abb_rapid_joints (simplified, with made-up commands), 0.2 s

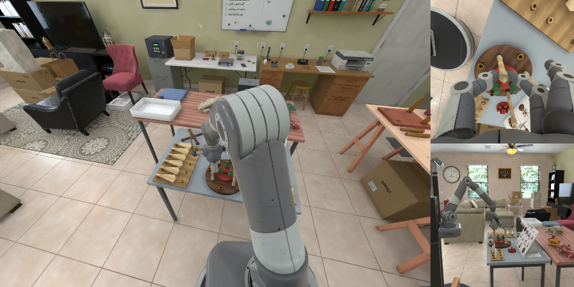R joints -34 26 -15 111 -3 46 -12, 548 184 175, 8 1 -100, 97 23 8, 16, tips 0 -19 174, 30 95 176, 0 20 178, -30 95 176. Torso joints 749. Base. Head 1 44. Camera 22 159 862, 71 1 -70, 2 -100 0
MoveAbsJ [-34.0,25.7,-15.4,111.5,-2.7,45.7,-11.8], v10, fine, tool0;
g_MoveTo 15.9;
Set_thumb [0.0,-18.8,174.3];
Set_index [30.3,94.6,176.3];
Set_middle [0.0,20.3,177.8];
Set_ring [-30.3,94.7,176.2];
Set_torso [749.1];
Set_base [0.0,0.0,0.0];
Set_head [1.1,44.4];

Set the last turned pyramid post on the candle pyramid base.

MoveAbsJ [-34.2,25.4,-15.5,111.5,-3.0,46.1,-11.8], v20, fine, tool0;
g_MoveTo 15.0;
Set_thumb [0.0,-18.2,174.0];
Set_index [30.3,94.0,175.9];
Set_middle [0.0,19.3,177.8];
Set_ring [-30.3,94.4,176.4];
